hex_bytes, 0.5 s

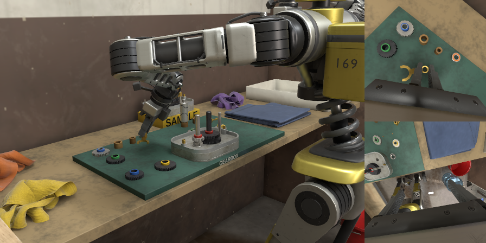R 363 89 1241, 0 100 0, 72 0 70, 110. L -137 350 1085, -47 87 18, 36 0 93, 16. Base. Camera 1228, -1 28 96, 100 3 0

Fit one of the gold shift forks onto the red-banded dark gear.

8008008008008008000006609A43985F780AB6FFFF800800800
